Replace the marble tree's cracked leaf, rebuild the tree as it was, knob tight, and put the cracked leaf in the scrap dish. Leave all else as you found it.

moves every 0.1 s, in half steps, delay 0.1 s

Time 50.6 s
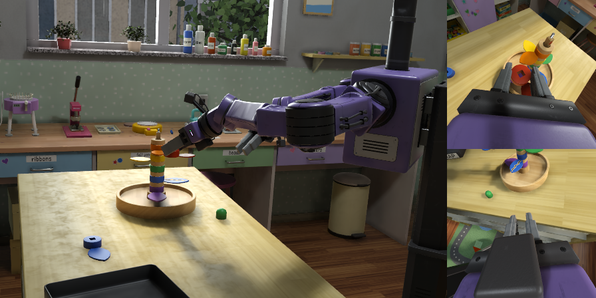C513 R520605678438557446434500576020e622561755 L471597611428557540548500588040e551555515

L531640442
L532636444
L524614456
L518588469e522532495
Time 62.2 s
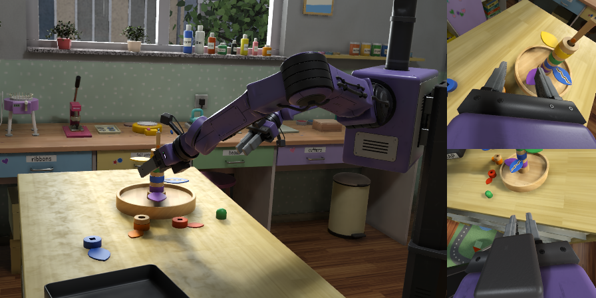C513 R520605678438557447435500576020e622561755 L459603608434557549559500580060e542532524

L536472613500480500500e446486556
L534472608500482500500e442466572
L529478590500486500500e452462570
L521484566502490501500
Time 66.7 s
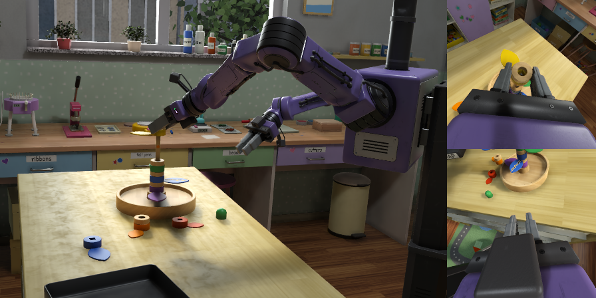C513 R520605678438557446435500576020e622561755 L457578635428557540548500587041e534513546

L457506461e504508487
L438548445e488534483
L424580432e478552482
L416590425e474556485
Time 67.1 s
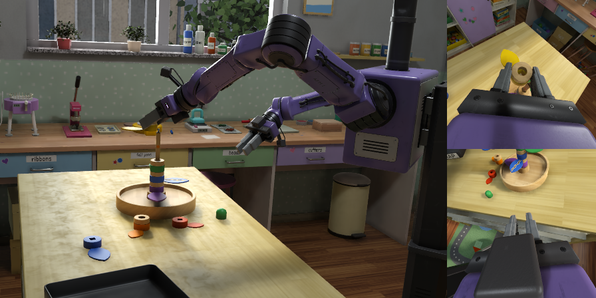C513 R520605678438557447435500576020e622561755 L449581627428558540548500588041e533516544

L415594423e473558491
L416594421
L416594421
L416596421
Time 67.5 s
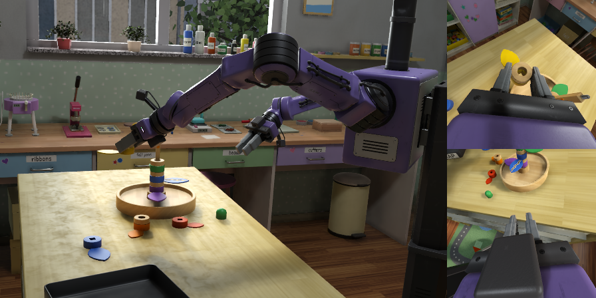C513 R520605678438557447435500576020e622561755 L434596615429558540548500587041e528526543

L415596423
L418598426
L430606439
L446618451
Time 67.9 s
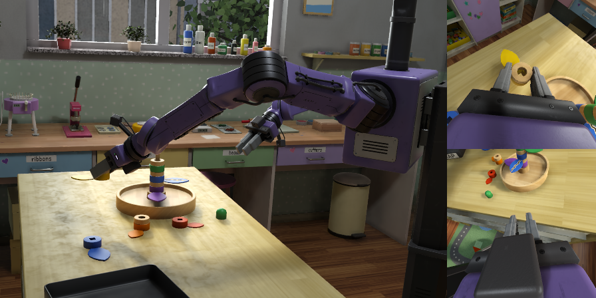C513 R520605678438558447435500576020e622561755 L421612603429558540549500587041e523536547

L468624471
L486622484
L497596492
L502568496
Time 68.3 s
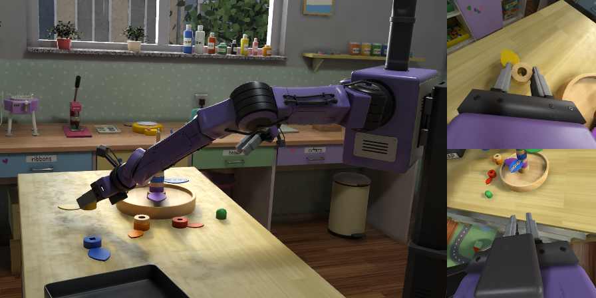C513 R520605678438558447435500576020e622561755 L417631599429558540549500587040e520554549

L501536498
hold
hold
hold
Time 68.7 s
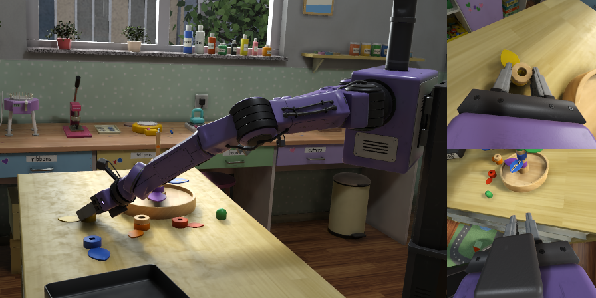C513 R520605678438557447435500576020e622561755 L417635599428557540548500588041e521558549

hold
L502506501500500500519
hold
hold
hold
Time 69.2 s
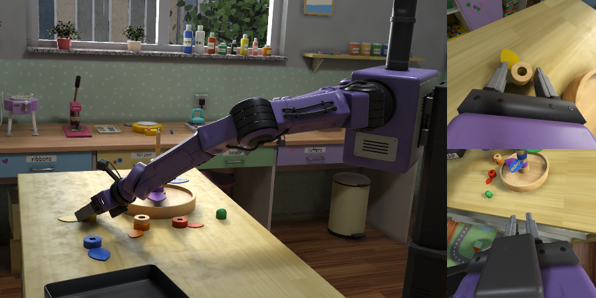C513 R520605678438557447435500576020e622561755 L417635599428557540548500588059e521559549

L500498500
L500488500
L500470500
L499440502
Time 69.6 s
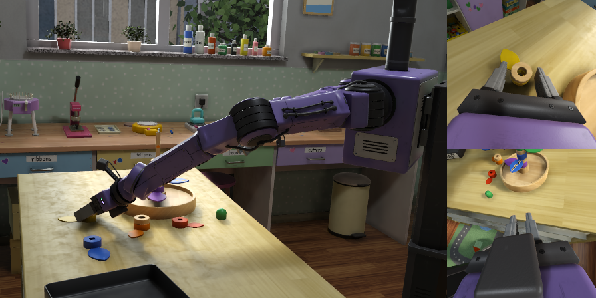C513 R520605678438557447435500576020e622561755 L417634599428557540548500588059e521557549

L504416502
L521410508
L544420515
L575438528e539454439
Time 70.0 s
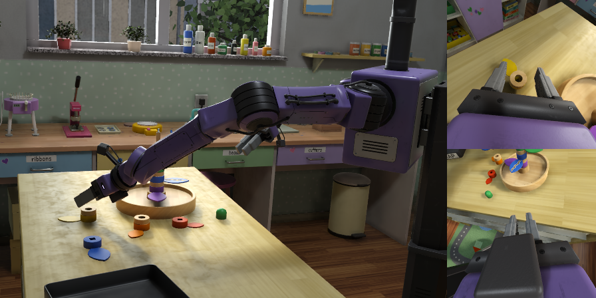C513 R520605678438557446435500576020e622561755 L418621600428557540548500588059e522545545

L597448539e547478427
L613454547e554494422
L617452551e552502430
L619452552e551506438
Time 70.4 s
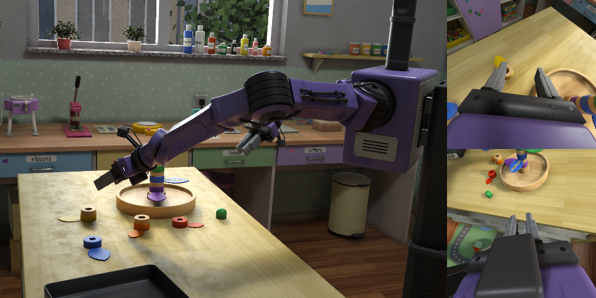C513 R520605678438557446434500576020e622561755 L433612605428557539548500588059e530542533

L618454554e542512451
L617460557e534512463
L610466566
L597482579
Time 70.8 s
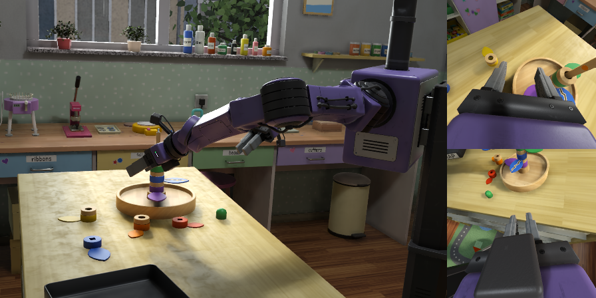C513 R520605678438557446435500576020e622561755 L453605614428557539548500588059e536544527

L579498588
L554510580
L533514563
L515510537
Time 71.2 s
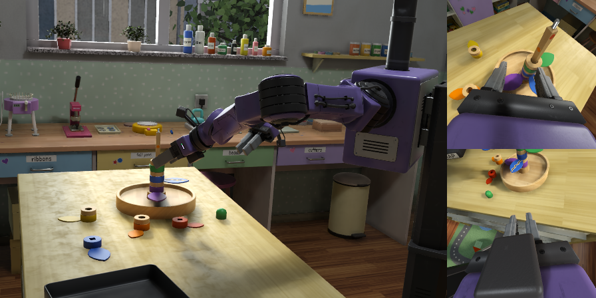C513 R520605678438557447435500576020e622561755 L465604627428557539548500588059e531541533

hold
hold
hold
L500504500
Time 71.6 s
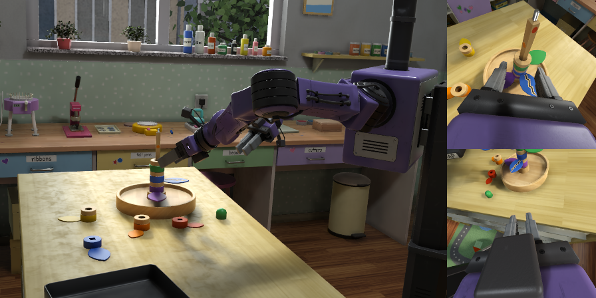C513 R520605678438558447435500576020e622561755 L467604630428557540548500588059e529540535

hold
hold
hold
L491506505
L479512512
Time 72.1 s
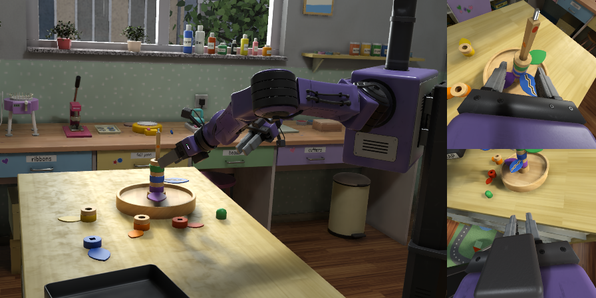C513 R520605678438557447435500576020e622561755 L466604630428557540548500588059e529540535

L463518522
L453522528
L456520525
L466516519
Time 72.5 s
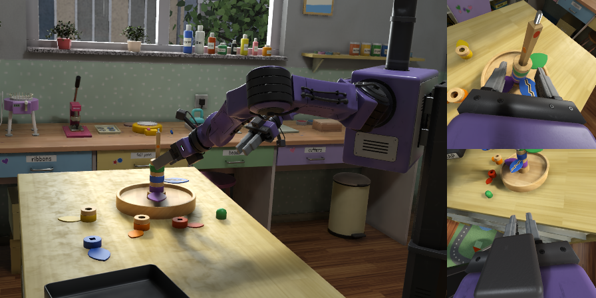C513 R520605678438558447435500576020e622561755 L461607633428557539548500588059e525539542

L481508511
hold
L499502502
hold
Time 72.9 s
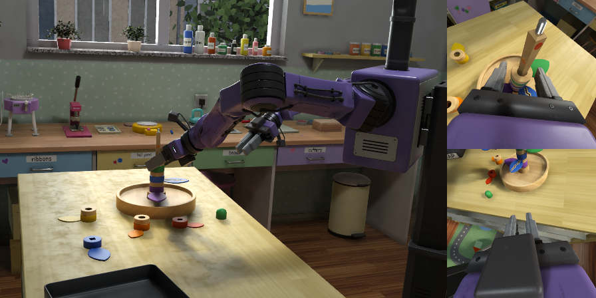C513 R520605678438557447435500576020e622561755 L457608635428557540548500588059e524539544

L500502500500500500495
L500502500
L500502500500500500495
hold
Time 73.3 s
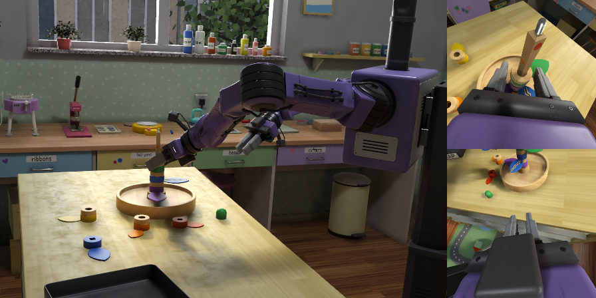C513 R520605678438557447435500576020e622561755 L457608635428557540548500588050e524539544

L500502500500500500495
hold
L500502500500500500495
hold
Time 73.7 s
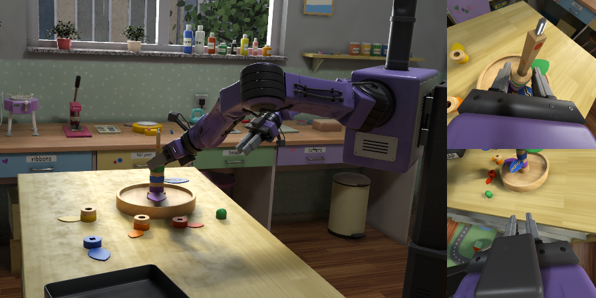C513 R520605678438557447435500576020e622561755 L457608635428557540548500588041e524539544

L500502500500500500495
hold
L500502500500500500495
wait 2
L500490500
L500474500e507492490
L500444500e514484480
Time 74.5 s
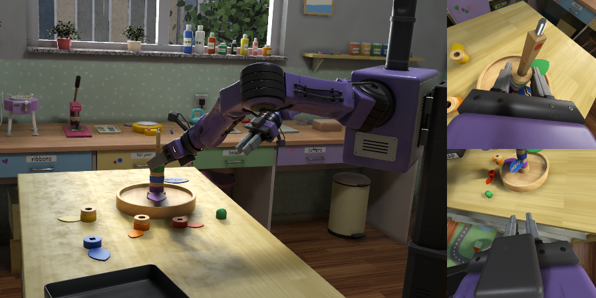C513 R520605678438558447435500576020e622561755 L457608635428557540548500588040e524538544

L503418499e520472478
L501394498e524462478
L500382500e525456481
L500378500e524460483
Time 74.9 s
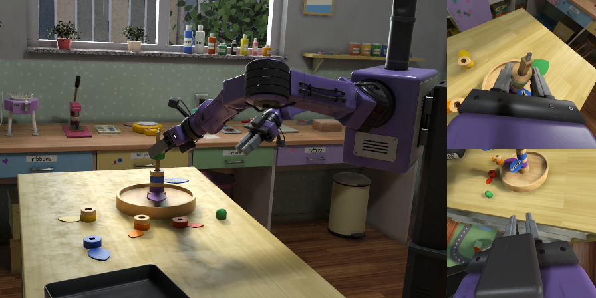C513 R520605678438557446435500576020e622561755 L457594635428557540548500588041e527533540

L501382498
L504406482
L510434458
L516470423
